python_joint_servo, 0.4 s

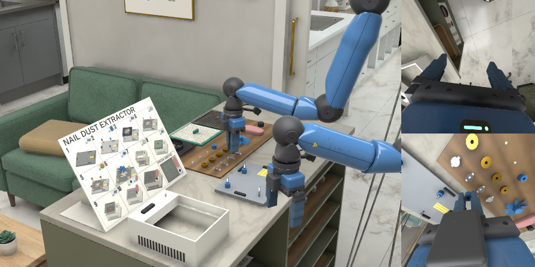R joints 44 8 96 0 -104 -42, 374 -497 78, 0 -1 -100, -4 -100 1, 16. L joints -22 24 88 0 -111 22, 532 31 153, 0 0 -100, 0 100 0, 94. Torso joints 829. Base. Camera 1209 930 864, -41 -82 -40, -89 45 -2
right.servo_j([0.764, 0.144, 1.674, -0.002, -1.811, -0.725])
right.gripper.move(0.016)
left.servo_j([-0.388, 0.411, 1.533, 0.000, -1.945, 0.388])
left.gripper.move(0.094)
torso.move(0.829)
base.move(0.000, 0.000, 0.000)

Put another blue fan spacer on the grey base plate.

right.servo_j([0.620, -0.063, 1.951, -0.003, -1.889, -0.608])
right.gripper.move(0.008)
left.servo_j([-0.388, 0.411, 1.535, 0.000, -1.945, 0.388])
